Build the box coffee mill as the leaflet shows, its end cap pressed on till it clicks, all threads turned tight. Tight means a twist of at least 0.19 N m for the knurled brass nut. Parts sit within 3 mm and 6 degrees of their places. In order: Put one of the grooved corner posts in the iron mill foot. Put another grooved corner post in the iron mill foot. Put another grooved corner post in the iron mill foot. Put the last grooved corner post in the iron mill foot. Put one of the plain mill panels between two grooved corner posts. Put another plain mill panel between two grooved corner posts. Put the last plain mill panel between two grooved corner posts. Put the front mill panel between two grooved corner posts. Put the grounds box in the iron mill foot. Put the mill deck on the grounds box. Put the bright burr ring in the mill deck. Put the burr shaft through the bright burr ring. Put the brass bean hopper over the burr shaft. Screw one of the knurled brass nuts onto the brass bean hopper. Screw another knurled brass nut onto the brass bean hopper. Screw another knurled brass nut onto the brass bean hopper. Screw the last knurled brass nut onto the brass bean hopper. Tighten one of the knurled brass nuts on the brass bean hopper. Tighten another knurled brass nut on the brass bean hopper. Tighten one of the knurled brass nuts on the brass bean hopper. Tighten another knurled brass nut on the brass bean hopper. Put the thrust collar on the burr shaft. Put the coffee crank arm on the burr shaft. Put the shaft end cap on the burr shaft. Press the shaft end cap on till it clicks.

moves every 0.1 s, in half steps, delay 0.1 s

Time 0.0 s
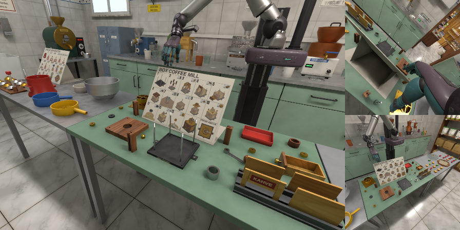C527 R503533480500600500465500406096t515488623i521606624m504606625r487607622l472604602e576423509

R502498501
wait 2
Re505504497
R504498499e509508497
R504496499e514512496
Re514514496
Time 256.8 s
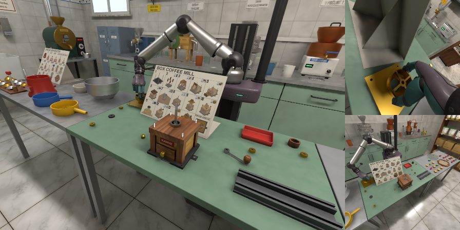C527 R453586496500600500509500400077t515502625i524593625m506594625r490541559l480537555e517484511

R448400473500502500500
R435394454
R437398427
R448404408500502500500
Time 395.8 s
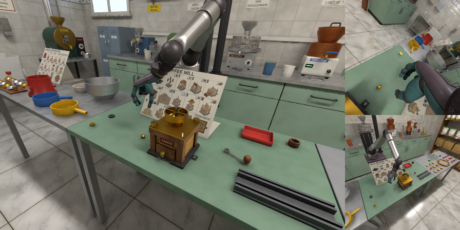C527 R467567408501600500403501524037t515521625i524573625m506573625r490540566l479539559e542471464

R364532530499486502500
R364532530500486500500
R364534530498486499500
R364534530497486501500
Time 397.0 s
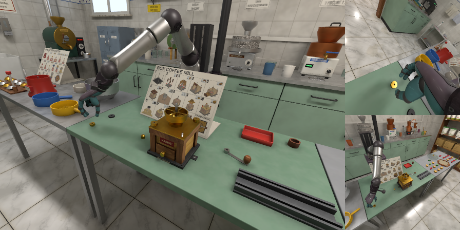C527 R405591421500600500400500501037t515521625i524573625m506573625r490540566l479539559e496488458

R497518501
hold
hold
hold
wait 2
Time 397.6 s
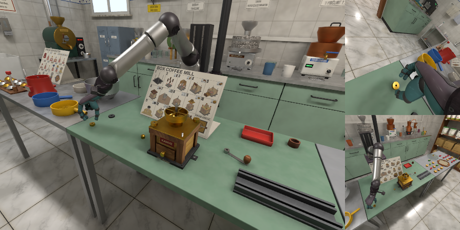C527 R405593421500600500400500501037t515521625i524573625m506573625r490540566l479539559e496489457

R502500501
hold
hold
R502498501
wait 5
R501514504
R501528504
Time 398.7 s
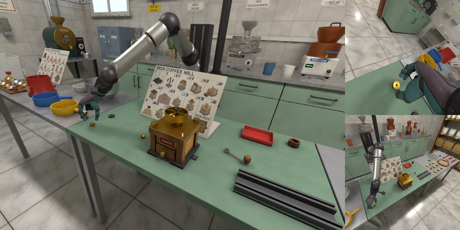C527 R405594421500600500400500501037t515521625i524573625m506573625r490540566l479539559e496490457

R501538504
R499532502
R499526502
R499516502
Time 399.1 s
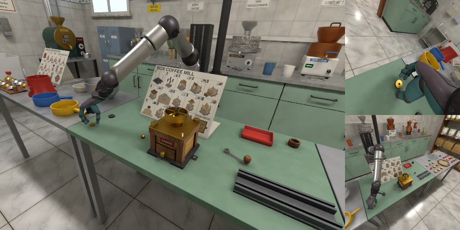C527 R405599421500600500400500501037t515521625i524573625m506573625r490540566l479539559e495494455

R501510503
hold
hold
hold
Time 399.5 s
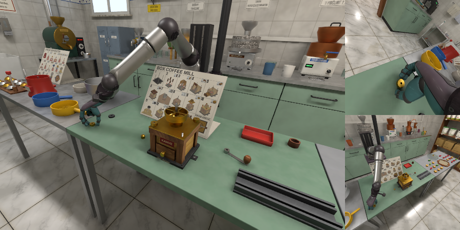C527 R405601421500600500400500501037t515521625i524573625m506573625r490540566l479539559e495495455

Rt500505500i500496500m500495500
hold
Rt500505500i500496500
Rt500505500i500496500m500495500
Rt500505500i500496500m500495500
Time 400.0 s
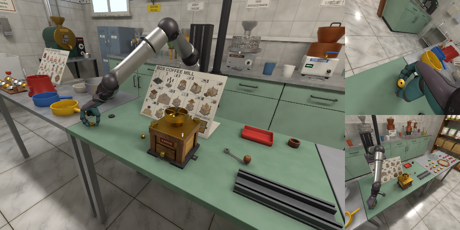C527 R405601421500600500400500501027t515526625i524569625m506568625r490540566l479539559e495495455

Rt500505500i500496500
Rt500505500i500496500m500495500
Rt500499500i500496500m501500500
Rt500502499i500499500m500499500
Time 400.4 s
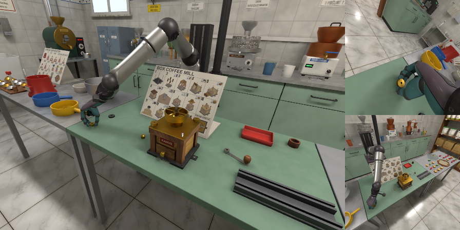C527 R405601421500600500400500501020t515530625i524564626m506564626r490540566l479539559e495494455

Rt500507498i499499500m500498499r500500499l500500499
Rt501511497i499498499m500496498r500500497l500500497
Rt500508498l501500497
Rr500500497
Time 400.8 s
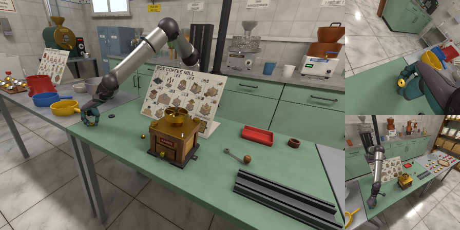C527 R405601421500600500400500501018t515531624i523565625m506564625r490540564l479539557e495495455

Ri500496499r500500497l501501497
hold
Rt501507498r500500497
Rr500501497l500501498
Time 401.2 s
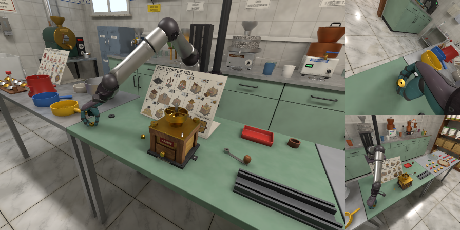C527 R405601421500600500400500501018t515531624i524564625m507564625r490540561l479540554e495495455

Rt501508498
Rl501499500
Rl501499500
hold
Rl501499501
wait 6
R499482502
R502464501
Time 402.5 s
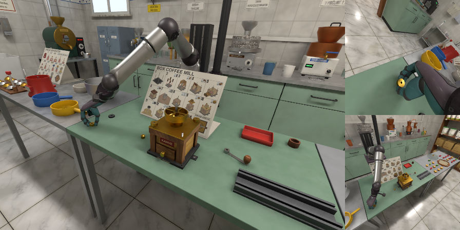C527 R405601421500600500400500501018t516531624i524564625m507564625r490541559l480539554e495494455

R509452497500498500500e503466516
R522452490500496500500
R545452477500492500500
R569448461500488500500
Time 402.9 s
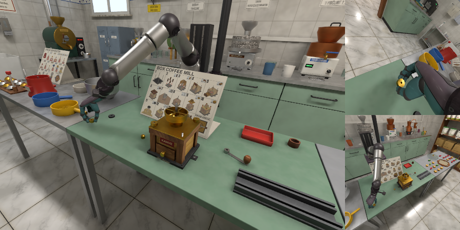C527 R407594420500600500400500500018t516531624i524564625m507564625r490541559l480539554e498488458

R595446444500482500500
R611444435500478500500
R620446427500476500500
R620446425500474500500
